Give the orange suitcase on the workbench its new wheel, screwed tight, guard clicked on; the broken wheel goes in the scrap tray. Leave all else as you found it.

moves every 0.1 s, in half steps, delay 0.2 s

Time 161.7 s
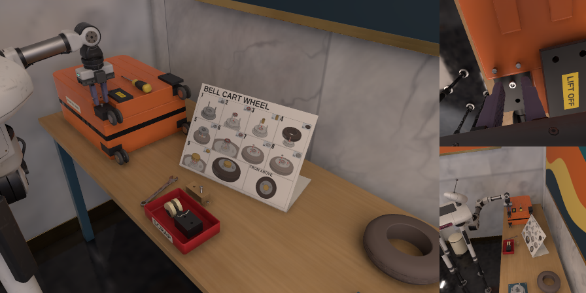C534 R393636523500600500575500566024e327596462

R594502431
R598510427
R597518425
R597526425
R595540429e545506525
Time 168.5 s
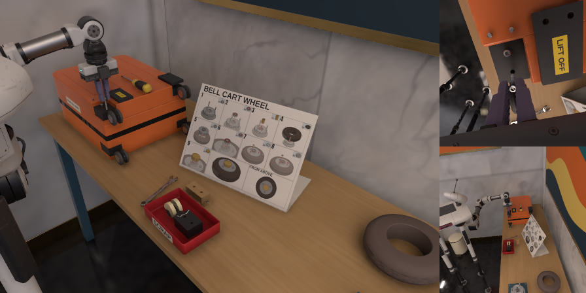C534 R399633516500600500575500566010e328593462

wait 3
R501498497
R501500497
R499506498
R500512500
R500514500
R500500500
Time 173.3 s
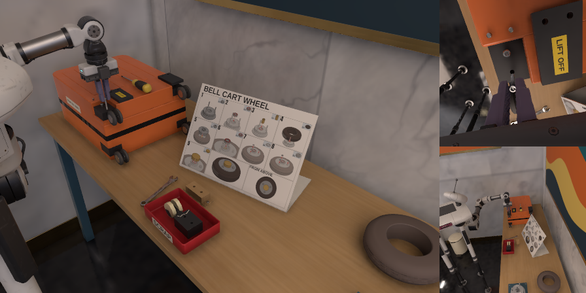C534 R399633516500600501575499566010e328593462

hold
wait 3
R499498503
R496496506497498499500
R494496507
R495502504
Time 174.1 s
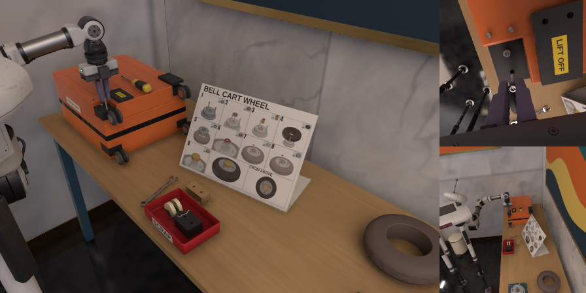C534 R399633516500600500575500566010e329593462

R497508504
R499512503
R500512500
R500512500
R500512500
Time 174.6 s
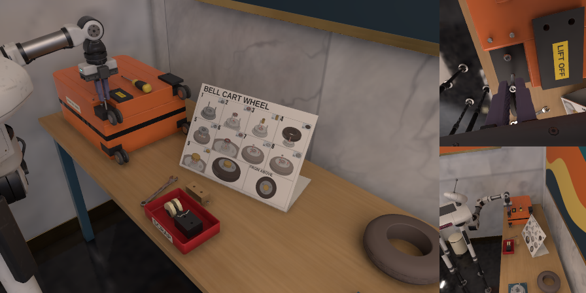C534 R398634517500600499575501567010e329594462

R500512500
R500512500
R500512500
R500514500
R502514499
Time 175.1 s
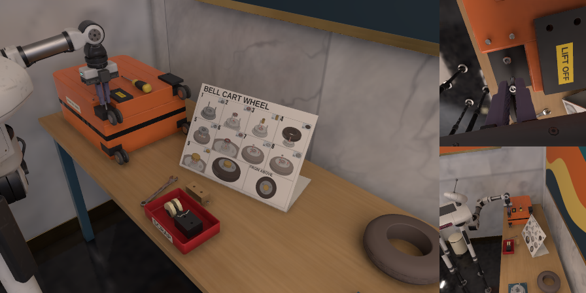C534 R398637517500600499575501567010e328595462

R500512500
R500512500
R500512500
R500512500500500500514
hold
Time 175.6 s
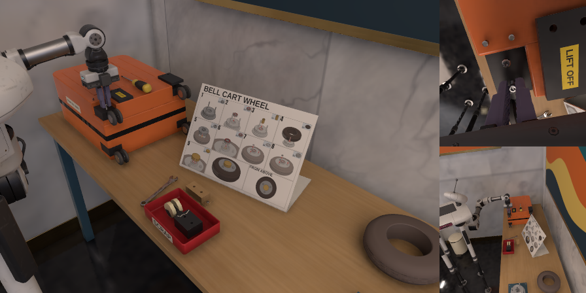C534 R399640517500600499575501567010e328596462

hold
hold
hold
hold
hold
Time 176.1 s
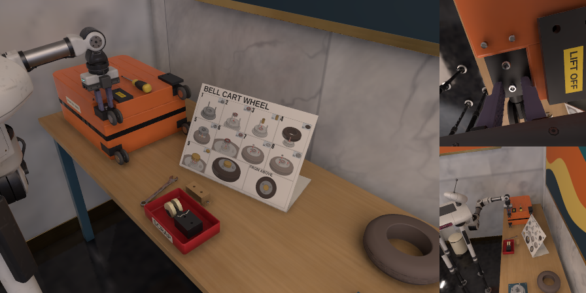C534 R399642517500600499575501567024e327597463

hold
R501458502503502501500
R505418511506502504500
R517414536521500517500
R527444567538500533500
R536468591548500546500
R541474600554500548500
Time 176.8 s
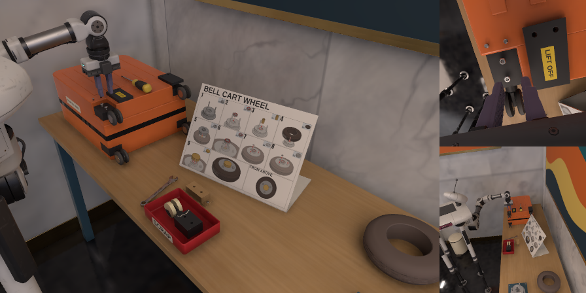C534 R401629522493599508575500566024e332590463

R544478599556500549500e603472526
R542482589557500550511e597500532
R537490569557500550500e583510527
R531498547557500550519
R529502533557502550500
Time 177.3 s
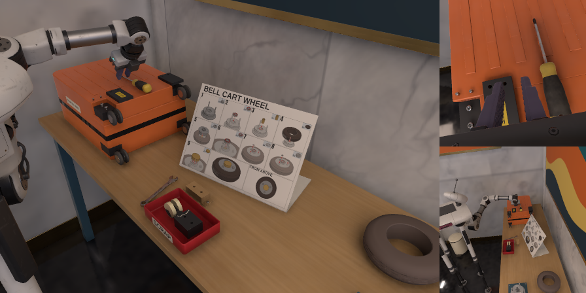C534 R411622544456575549575500566024e356580469

R530504526557502550526
R532508525554500550500
R532508520551500547500
R521504512534500530500
R509500505
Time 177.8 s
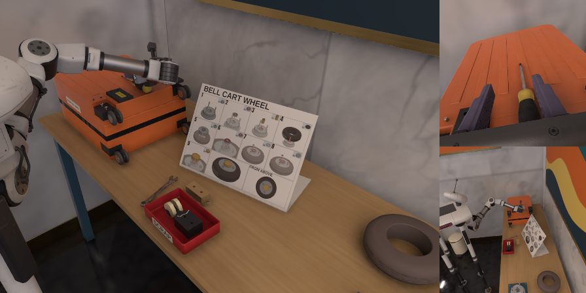C534 R418623552435521573575500566052e375583473

R500498500503500501500
hold
hold
R498500501
hold
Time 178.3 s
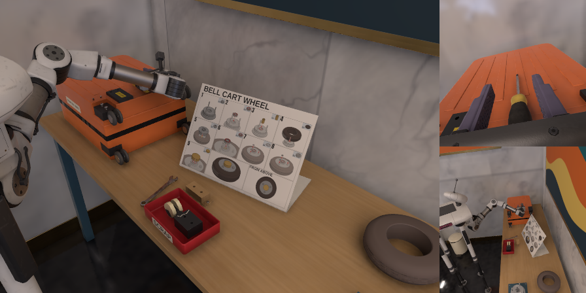C534 R421624553434507575575500566052e382586474

hold
hold
R500530500
R500556500500502500500
R500564500
R500546500
